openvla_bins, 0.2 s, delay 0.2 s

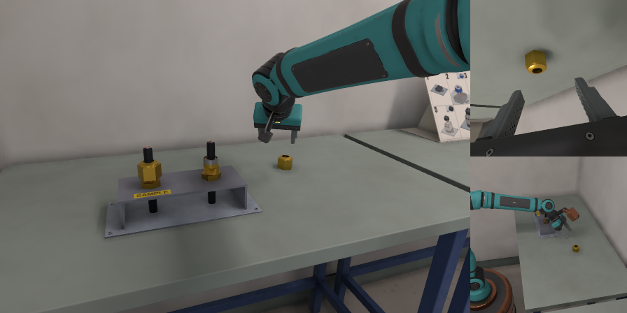R 114 -51 825, 12 47 87, -98 -9 18, 70. Camera 350, 1 -94 -35

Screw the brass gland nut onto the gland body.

130 132 133 128 129 129 161
